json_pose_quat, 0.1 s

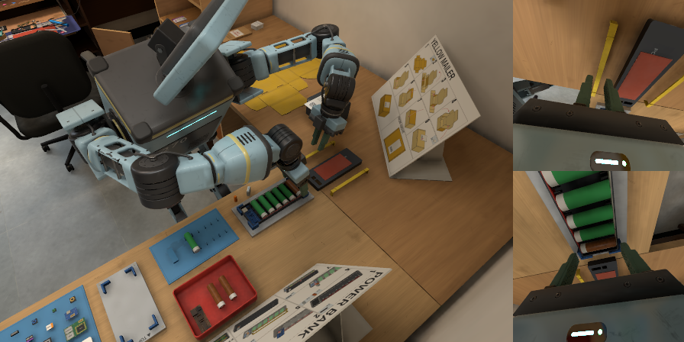R 460 155 51, 2 24 -97, -100 9 1, 77. L 395 323 53, -3 -25 -97, 100 -9 -1, 22. Base. Camera 852 -282 802, -51 39 -77, 64 77 -4
{"right": {"position": [0.460, 0.155, 0.051], "rotation": [0.088, -0.669, 0.733, 0.084], "gripper": 0.077}, "left": {"position": [0.395, 0.323, 0.053], "rotation": [0.081, 0.731, 0.671, -0.095], "gripper": 0.022}, "base": [0.000, 0.000, 0.000]}

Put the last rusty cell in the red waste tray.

{"right": {"position": [0.459, 0.155, 0.042]}}
